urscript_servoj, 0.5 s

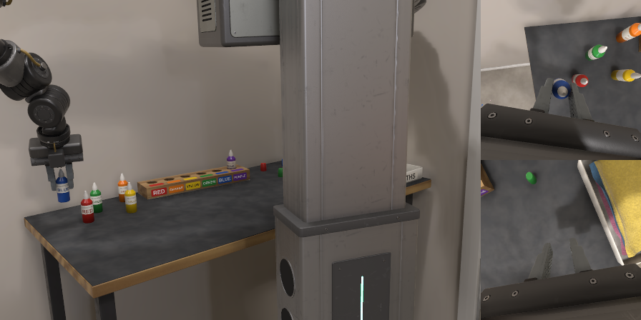R joints 78 32 -115 111 -59 -32 160, 454 -221 128, 21 1 -98, 7 -100 0, 30. L joints 48 76 -93 112 -28 -32 106, 396 468 109, 37 -1 -93, -1 -100 0, 27. Torso joints 871. Base. Camera -845 392 425, 93 -27 -23, -29 -96 -4
servoj([1.3569, 0.5672, -2.0078, 1.9403, -1.0347, -0.5598, 2.7949]) # right
rq_move(185) # right
servoj([0.8340, 1.3272, -1.6171, 1.9556, -0.4843, -0.5611, 1.8464]) # left
rq_move(193) # left
set_torso([0.871])
set_base([0.000, 0.000, 0.0000])

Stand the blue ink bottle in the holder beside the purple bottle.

servoj([0.9568, 1.3048, -1.5671, 2.0714, -0.7287, -0.6114, 2.0301]) # left
rq_move(201) # left
set_base([0.000, 0.000, 0.0005])
